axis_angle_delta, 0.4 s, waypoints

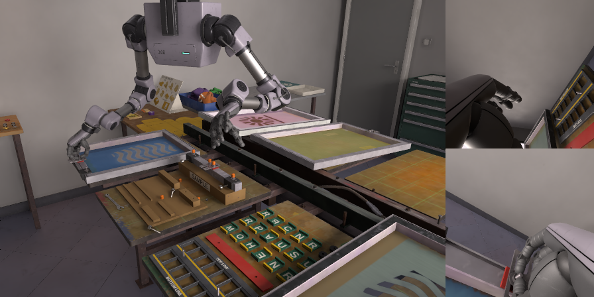R 318 -396 38, 0 1 -100, 75 -66 -1, 0, tips 15 36 108, 22 56 109, 5 44 70, -11 40 62, -27 38 57. L 427 413 282, 42 53 -74, -90 36 -26, 96, tips 15 12 123, 26 -105 124, 5 -106 125, -16 -106 122, -40 -102 103. Base. Camera 1361 842 668, -84 -40 -36, -43 90 0

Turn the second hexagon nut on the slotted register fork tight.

right position: -0.3 0.3 -0.1; rotation: 0.00 0.01 -1.00 52.3; thumb: 0.1 0.8 -0.3; index: -0.1 -0.8 -0.4; middle: 0.0 0.0 -0.4; ring: 0.0 0.0 -0.3; little: 0.0 0.0 -0.3
left position: 0.0 0.0 0.0; rotation: -0.83 0.43 -0.36 0.1
base: 0.0 0.0 0.0
